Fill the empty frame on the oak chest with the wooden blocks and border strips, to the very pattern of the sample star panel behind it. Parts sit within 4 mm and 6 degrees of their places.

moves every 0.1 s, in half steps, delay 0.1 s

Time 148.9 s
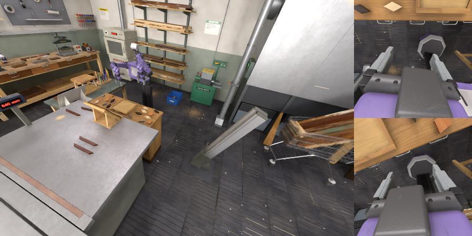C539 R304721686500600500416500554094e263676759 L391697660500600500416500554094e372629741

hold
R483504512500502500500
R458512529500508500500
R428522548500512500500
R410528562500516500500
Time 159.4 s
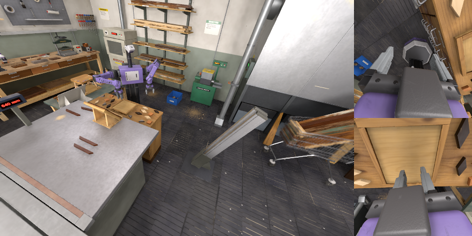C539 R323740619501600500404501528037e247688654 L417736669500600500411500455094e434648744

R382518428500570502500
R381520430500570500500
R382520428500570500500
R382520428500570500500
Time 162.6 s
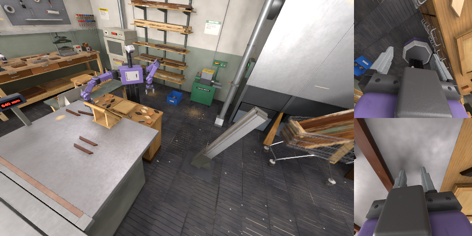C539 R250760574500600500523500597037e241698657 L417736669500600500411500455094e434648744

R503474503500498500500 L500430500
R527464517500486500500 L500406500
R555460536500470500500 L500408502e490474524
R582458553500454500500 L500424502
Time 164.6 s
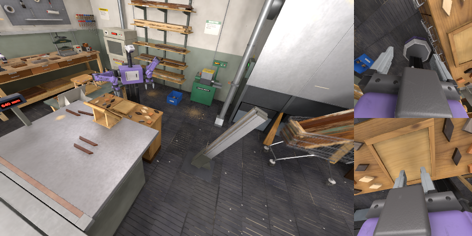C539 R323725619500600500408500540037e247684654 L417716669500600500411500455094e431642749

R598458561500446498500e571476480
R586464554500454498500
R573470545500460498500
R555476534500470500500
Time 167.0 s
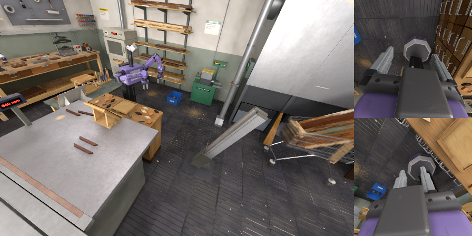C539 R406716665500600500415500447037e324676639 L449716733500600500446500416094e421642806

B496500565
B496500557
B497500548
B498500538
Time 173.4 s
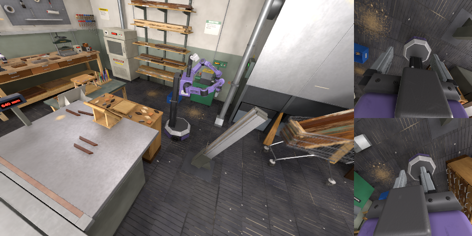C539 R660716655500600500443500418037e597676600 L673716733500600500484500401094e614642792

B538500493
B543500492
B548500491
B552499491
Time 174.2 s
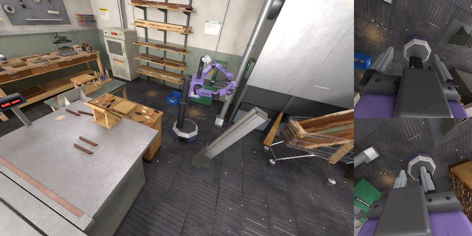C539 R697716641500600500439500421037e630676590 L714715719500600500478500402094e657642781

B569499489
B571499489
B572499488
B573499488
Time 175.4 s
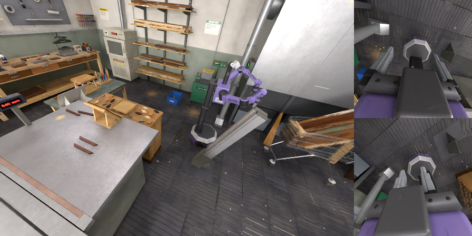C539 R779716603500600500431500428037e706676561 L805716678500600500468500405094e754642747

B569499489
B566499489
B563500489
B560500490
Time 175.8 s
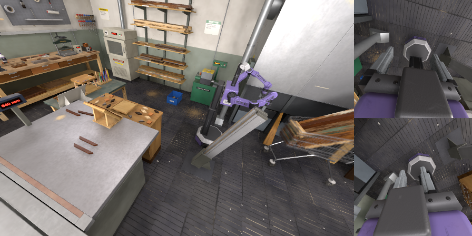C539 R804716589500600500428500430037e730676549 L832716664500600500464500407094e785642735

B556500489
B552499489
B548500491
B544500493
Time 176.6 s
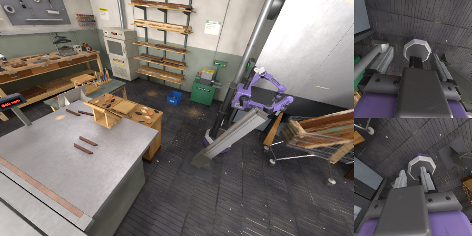C539 R837716570500600500425500434037e762676532 L869716643500600500460500408094e826642715

B518500496
B513500497
B508500499
B503500499
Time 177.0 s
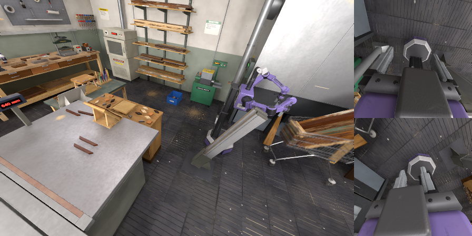C539 R843716566500600500424500435037e769676529 L875716639500600500459500409094e834642710

B502500498
B505500494
B510500491
B514500488
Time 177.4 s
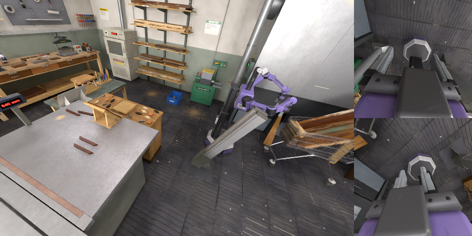C539 R843715565500600500424500435037e769676528 L876715637500600500458500409094e836642709

B517500485
B521499481
B524499478
R499500498 L499500498 B528499477
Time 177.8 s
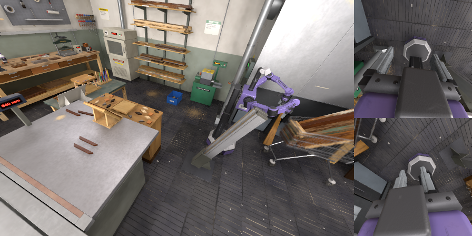C539 R846716556500600500420500439037e770676524 L882716627500600500454500411094e845642702

B531499475
B534499471
B537499467
B541499464
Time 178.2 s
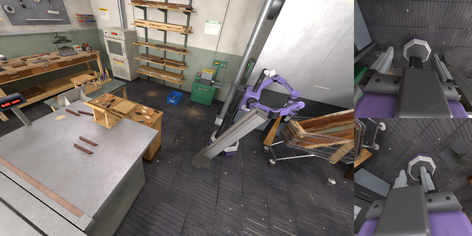C539 R849716542500600500416500446037e771676516 L892716609500600500447500415094e860642688

B544498461
B547498459
B550498457
L500500498 B553498455
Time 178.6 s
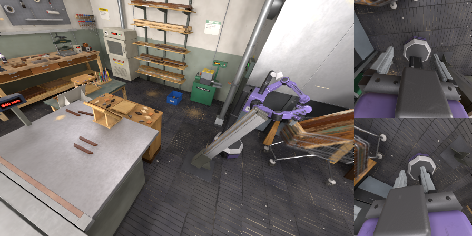C539 R852716521500600500410500456037e771676506 L903716583500600500437500422094e880642666

B555497452
B557497450
B560497448
B562497446
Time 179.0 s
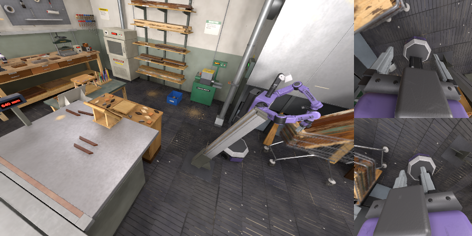C539 R853716495500600500405500470037e771676492 L912716549500600500426500432094e901642635

R498500500 B565496444
L499500498 B566496442
B568496441
B570496440
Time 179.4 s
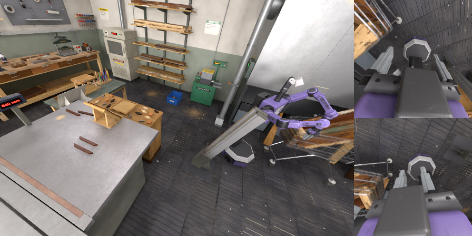C539 R849716466500600500401500487037e767676477 L916716508500600500416500446094e919642595

B572496439
B573496437
B574495435
B575495434
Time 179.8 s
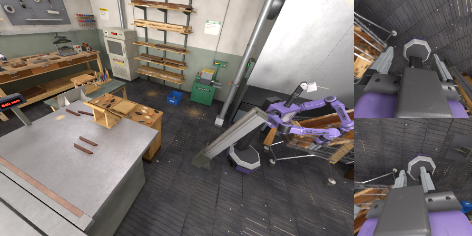C539 R839716434500600500400500506037e761676460 L913716464500600500407500463094e932642549

B575495435
R496500499 B576495435
B577495433
B578494433
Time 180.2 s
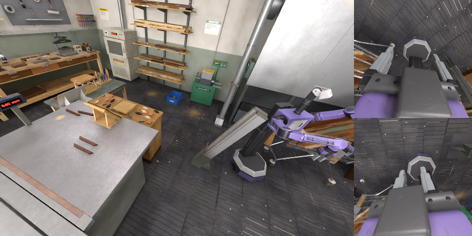C539 R821716404500600500403500525037e750676445 L900716418500600500402500482094e936642497

B577494432
B577494434
B577495436
B577495436
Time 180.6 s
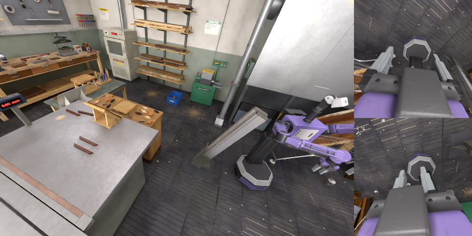C539 R797716376500600500411500545037e736676432 L876716374500600500400500503094e929642445

B577495435
B576495435
B575495437
B574495438
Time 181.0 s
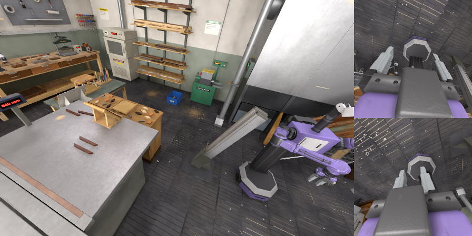C539 R768716355500600500422500562037e720676422 L846716336500600500403500523094e911642395

B573495440
B571496441
B569496443
B568496444
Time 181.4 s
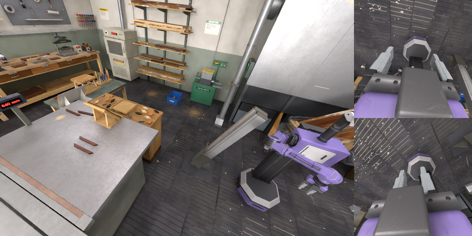C539 R738716340500600500435500576037e703676415 L811716307500600500409500541094e886642352

R500500502 B567496445
B564497448
B562497449
B560497451
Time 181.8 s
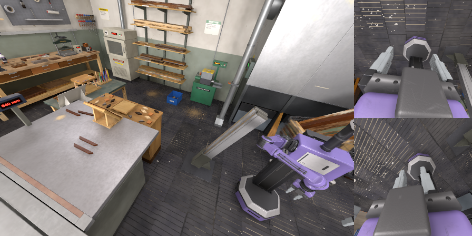C539 R708716332500600500449500586037e687676412 L774716287500600500417500556094e855642318

B558497452
B555498455
B553498457
B550498459
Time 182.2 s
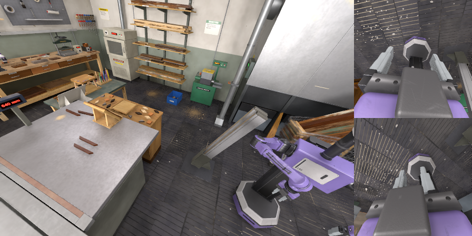C539 R682716330500600500463500593037e672676412 L740716275500600500427500568094e824642293

B547498461
B544499465
B541499468
R502498500 B538499469
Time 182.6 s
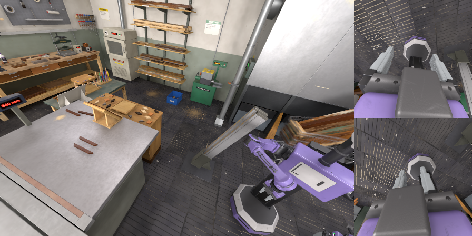C539 R660716330500600500474500597037e661676413 L712716269500600500436500576094e797642276

B535499471
L502498500 B531500474
B528500477
B525500479
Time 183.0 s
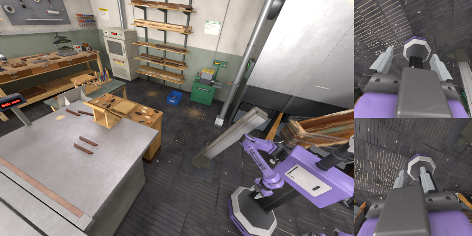C539 R645716332500600500483500598037e652676415 L691716267500600500443500582094e775642266

B521500481
R502500499 L502500499 B517500485
B514500487
B511500489
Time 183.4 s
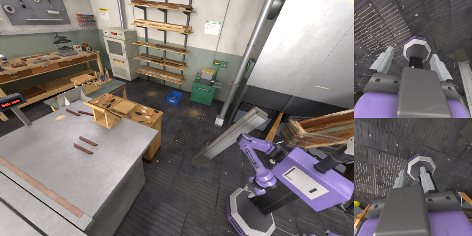C539 R636716334500600500487500599037e647676416 L679716266500600500447500585094e761642261

B507500492
hold
hold
hold
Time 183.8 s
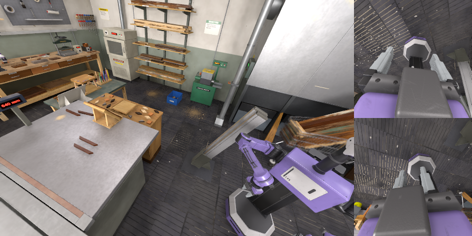C539 R633716334500600500489500599037e645676416 L675716266500600500448500585094e757642259

B501500499
B508500492
B519500481
B530499468
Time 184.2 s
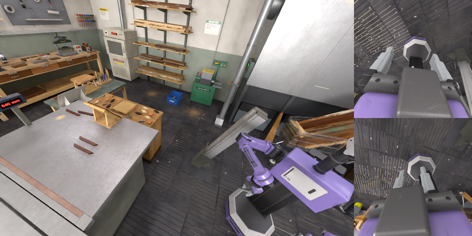C539 R632715336499600500491500600037e644676416 L673715267500600500450500586094e755642258

R490506500 L490504500 B540499458
R491504502 B550498448
L493502502 B558497440
B563496433
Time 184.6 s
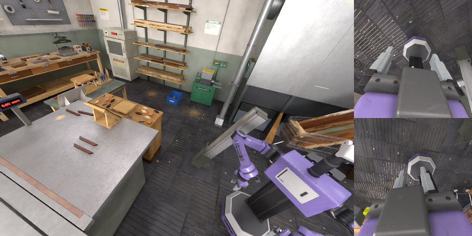C539 R612716345500600500505500600037e637676423 L643715271500600500462500592094e728642252

R497502503 B565496430
B567496429
B566496429
B563496431
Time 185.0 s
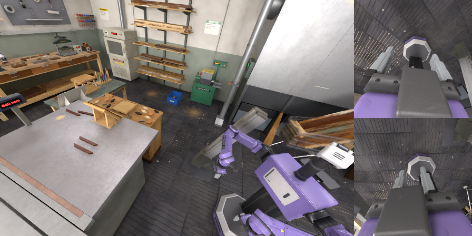C539 R586716365500600500525500597037e627676436 L600716286500600500482500598094e680642250

B558496437
B552497445
B543498455
B532498466
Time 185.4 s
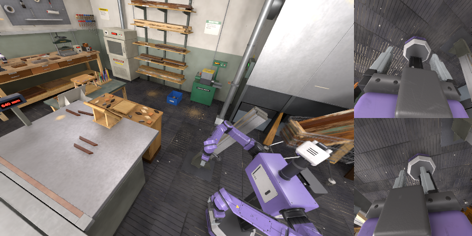C539 R566716387500600500542500591037e620676449 L566716307501600500500500600094e636642257

R505496497 L507496496 B521499477
B510499490
R505496495 L508496494 B505499498
B507499499
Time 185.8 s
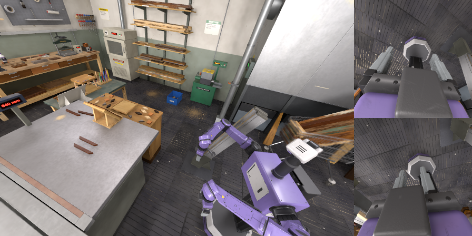C539 R561716394500600500547500588037e617676454 L556716314500600500506500600094e620642262

B515499498
B523499499
B530499502
R494504501 B537500505
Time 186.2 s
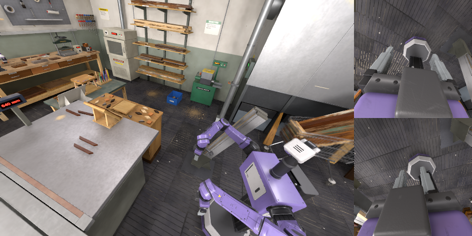C539 R555716395500600500548500588037e612676455 L550715315500600500507500600094e614642262

B543500506
B548500506
B553500505
B558500505
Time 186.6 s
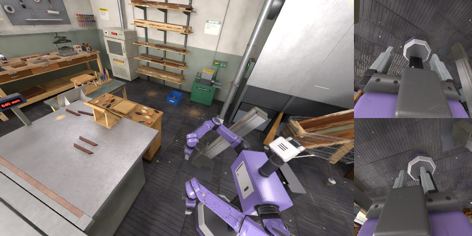C539 R536715396500600500548500588037e594676456 L531715316500600500506500600094e596642263

B563501505
B566501505
B569501503
B571501502
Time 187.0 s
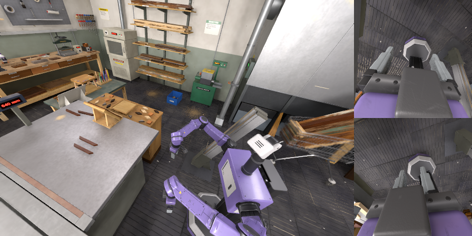C539 R508716397500600500547500588037e567676457 L504716317500600500506500600094e570642264

B573501502
L500500502 B574501502
B574501501
B573501500
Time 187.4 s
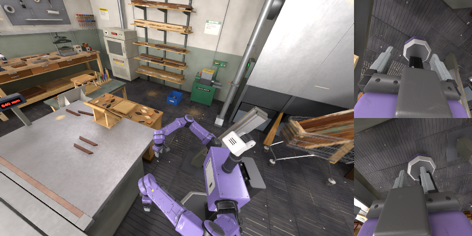C539 R477716398500600500547500588037e536676459 L473716318500600500505500600094e540642266

B572500499
B570500499
B567500500
B563501501
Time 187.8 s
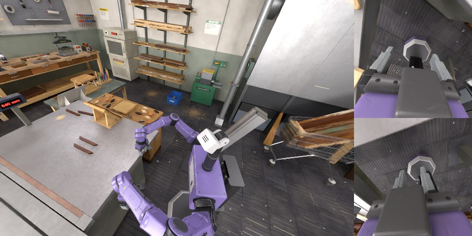C539 R446716399500600500547500588037e505676460 L442716319500600500505500600094e509642267

B560501501
B555500500
B550500498
B544500500
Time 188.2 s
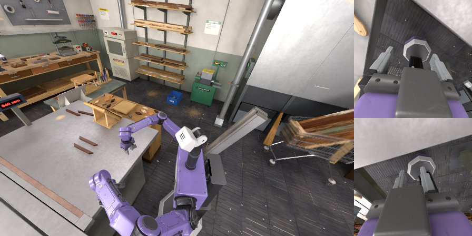C539 R421716400500600500546500589037e479676461 L417716320500600500505500600094e484642268

B539500501
B532500500
B525500500
B518500500
